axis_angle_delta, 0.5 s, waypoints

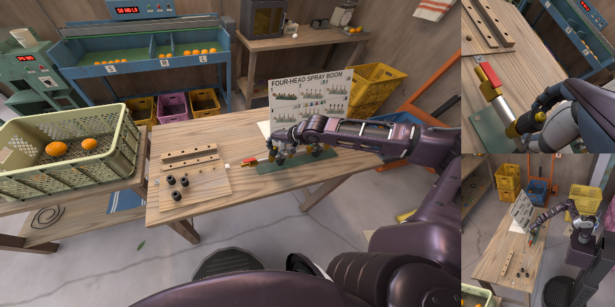R 477 -248 101, -1 -1 -100, 90 43 -2, 34, tips 12 16 104, 20 63 105, 5 63 105, -8 33 53, -18 33 48. Base. Head -9 52. Camera 124 -15 573, 61 -10 -79, -16 -99 0

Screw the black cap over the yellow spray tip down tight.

position: 0.2 0.0 0.1; rotation: 0.01 -0.01 1.00 43.7; gripper: 3.4; thumb: 0.1 -0.1 0.0; index: 0.0 0.0 0.0; middle: 0.0 0.0 0.0; ring: -0.1 0.1 0.2; little: 0.0 0.0 0.2
base: 0.0 0.0 0.0
